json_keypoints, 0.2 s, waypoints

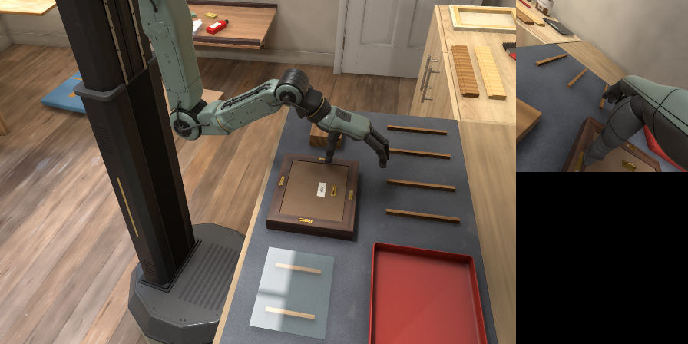R 556 39 74, 20 3 -98, 97 17 20, 115, tips 17 -14 147, 27 125 149, 5 126 150, -16 126 145. Base. Camera 691 -870 831, -31 68 -67, 92 38 -4
{"arm": {"points": [532.7, 34.6, 191.9, 491.0, 27.0, 60.9, 621.5, 50.0, 87.8], "thumb": [16.9, -13.7, 147.0], "index": [27.3, 125.1, 149.1], "middle": [5.2, 125.7, 149.9], "ring": [-16.2, 126.2, 145.4]}, "base": [0.0, 0.0, 0.000]}

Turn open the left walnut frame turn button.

{"arm": {"points": [532.9, 42.1, 199.8, 491.8, 35.0, 68.5, 622.2, 57.7, 96.0], "thumb": [19.5, -11.5, 147.9], "ring": [-16.3, 126.1, 145.5]}, "base": [0.2, 0.0, 0.000]}
